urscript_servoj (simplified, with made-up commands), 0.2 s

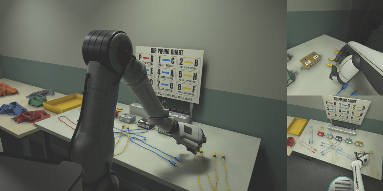R joints 17 8 130 -103 31 159, 596 -249 60, 55 -1 -83, 3 -100 3, 9, tips 24 45 155, 25 88 157, 9 62 105, -14 57 94, -31 56 85. Torso joints 471. Base. Camera -350 -231 596, 93 21 -30, 23 -97 1
servoj([0.2988, 0.1456, 2.2772, -1.7954, 0.5377, 2.7746])
rq_move(238)
set_thumb([0.024, 0.045, 0.155])
set_index([0.025, 0.088, 0.157])
set_middle([0.009, 0.062, 0.105])
set_ring([-0.014, 0.057, 0.094])
set_little([-0.031, 0.056, 0.085])
set_torso([0.471])
set_base([0.000, 0.000, 0.0000])

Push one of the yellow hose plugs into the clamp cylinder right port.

servoj([0.3810, 0.1612, 2.2636, -1.8592, 0.4258, 2.7832])
set_index([0.024, 0.089, 0.157])
set_middle([0.009, 0.062, 0.104])
set_little([-0.030, 0.056, 0.085])
set_base([0.000, 0.000, -0.0001])
